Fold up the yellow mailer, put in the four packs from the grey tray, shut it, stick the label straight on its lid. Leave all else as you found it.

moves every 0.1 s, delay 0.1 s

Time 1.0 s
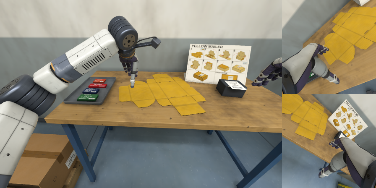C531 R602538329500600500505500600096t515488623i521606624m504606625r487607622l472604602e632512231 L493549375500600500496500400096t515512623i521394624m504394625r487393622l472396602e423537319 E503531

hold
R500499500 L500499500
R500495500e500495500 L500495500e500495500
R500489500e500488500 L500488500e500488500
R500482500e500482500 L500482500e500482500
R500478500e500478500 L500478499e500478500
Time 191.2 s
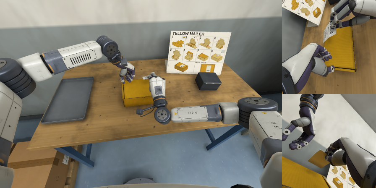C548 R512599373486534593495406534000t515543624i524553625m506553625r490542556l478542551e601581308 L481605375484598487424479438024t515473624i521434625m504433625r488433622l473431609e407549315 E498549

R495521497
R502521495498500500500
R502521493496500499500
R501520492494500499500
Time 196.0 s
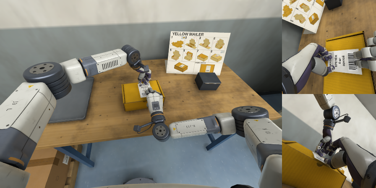C548 R511613359486547587493412546014t514533624i524561625m506562625r490540566l478539560e600589305 L505616383486598489423482439025t515473624i521434626m504432625r488433622l473431609e430557323 E498549

Lm499494503
hold
Li500483501
L495519502m500494503
L495520502
Li501483502m500494503
R500502502 L495520501
R502501499
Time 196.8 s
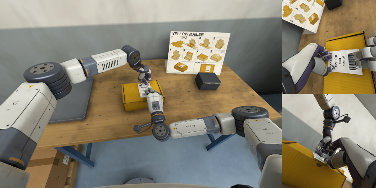C548 R511613359486547587493412546014t514533624i524561625m506562625r490540566l478539560e599589305 L505616384486598489423482439024t515473624i521434625m504433625r488433622l473431609e430557323 E498549

R504500496
R506500495 Lm499494504
R506500496
R505500495e504497499
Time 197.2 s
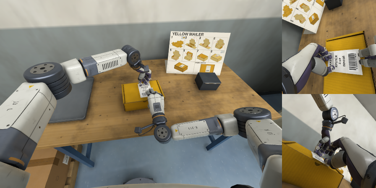C548 R512613356486547587492412546014t514533624i524561625m506562625r490540566l478539560e601589304 L505616384486598489423483439024t515473624i521434625m504434625r488433622l473431609e430557323 E498549

R504500496 Li500482503
hold
hold
Lm499493503
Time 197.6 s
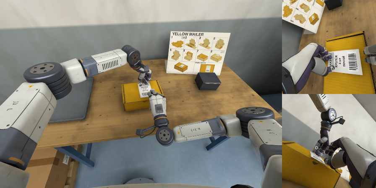C548 R514612354486547587492412546014t514533624i524561625m506562625r490540566l478539560e603588304 L505616384486598489423483439024t515473624i521434625m504434626r488433622l473431609e430557323 E498549

Li501482502
R501502504t501496500i500504500m500504500
R512492505t501484500i500516500m500516500 L494515501
R526480507t500477500i500523500m500522500 L494508501
R539477510t500481500e538471484 L495501501
R546482511500500500500e540469479 L497495501
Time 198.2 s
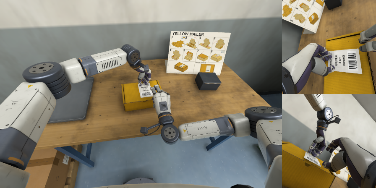C548 R520607354486547587492412546048t515516625i524579625m506579625r490540566l478539560e607585301 L504615383485598488423481439027t515473624i521430626m504431627r488433622l473431609e430556323 E498549

R549488512e540469474 L500494491i500490501m499497501
R550491511e536472470 L503494478499498501500i500498500m500503498
R549491511 L504493468i499512499m501506497
R549492510 L504494466500498500500i499515498
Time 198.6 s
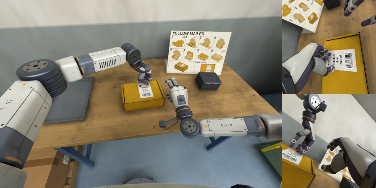C548 R539602358486547587492412546060t515509624i524584625m506584625r490540566l478539560e623573291 L504613377484598487425479438034t515473624i522418628m503429627r488433622l473431609e427554321 E498549

R550493512 L504498466i500513498
R549493512 L505504468
R535495509 L505508473m500501500e493499498
L503510481i500501500
